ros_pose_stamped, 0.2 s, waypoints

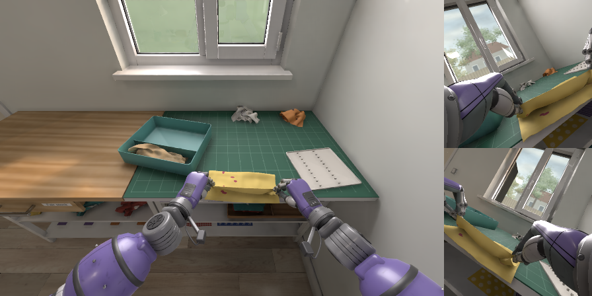R 501 -154 43, 57 35 -74, 72 21 66, 0, tips 13 42 125, 19 51 125, 5 47 125, -13 47 122. L 510 70 44, 61 -28 -74, -74 12 -66, 0, tips 13 -44 124, 22 -49 125, 5 -49 126, -12 -47 122. Base. Head 4 42. Camera 170 6 519, 74 5 -67, 7 -100 0
right_pose: {position: {x: 0.5007, y: -0.1542, z: 0.0428}, orientation: {x: 0.534, y: 0.765, z: 0.330, w: 0.145}}
right_gripper: {position: 0.0000}
right_thumb: {thumb_x: 0.0133, thumb_y: 0.0422, thumb_z: 0.1254}
right_index: {index_x: 0.0195, index_y: 0.0506, index_z: 0.1255}
right_middle: {middle_x: 0.0045, middle_y: 0.0473, middle_z: 0.1254}
right_ring: {ring_x: -0.0127, ring_y: 0.0470, ring_z: 0.1218}
left_pose: {position: {x: 0.5096, y: 0.0701, z: 0.0440}, orientation: {x: -0.580, y: 0.731, z: -0.320, w: 0.164}}
left_gripper: {position: 0.0000}
left_thumb: {thumb_x: 0.0133, thumb_y: -0.0438, thumb_z: 0.1242}
left_index: {index_x: 0.0222, index_y: -0.0489, index_z: 0.1252}
left_middle: {middle_x: 0.0046, middle_y: -0.0491, middle_z: 0.1256}
left_ring: {ring_x: -0.0122, ring_y: -0.0465, ring_z: 0.1216}
base: {forward: 0.0000, left: 0.0000, turn_left: 0.000}
head: {pan: 0.071, tilt: 0.733}

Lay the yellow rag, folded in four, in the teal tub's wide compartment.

right_pose: {position: {x: 0.4942, y: -0.1547, z: 0.0371}, orientation: {x: 0.532, y: 0.761, z: 0.337, w: 0.157}}
right_thumb: {thumb_x: 0.0165, thumb_y: 0.0640, thumb_z: 0.1172}
right_index: {index_x: 0.0194, index_y: 0.0370, index_z: 0.1195}
right_middle: {middle_x: 0.0049, middle_y: 0.0414, middle_z: 0.1223}
right_ring: {ring_x: -0.0127, ring_y: 0.0477, ring_z: 0.1218}
left_pose: {position: {x: 0.5046, y: 0.0692, z: 0.0380}, orientation: {x: -0.575, y: 0.729, z: -0.327, w: 0.175}}
left_thumb: {thumb_x: 0.0199, thumb_y: -0.0769, thumb_z: 0.1059}
left_index: {index_x: 0.0181, index_y: -0.0280, index_z: 0.1148}
left_middle: {middle_x: 0.0050, middle_y: -0.0374, middle_z: 0.1192}
left_ring: {ring_x: -0.0122, ring_y: -0.0472, ring_z: 0.1216}
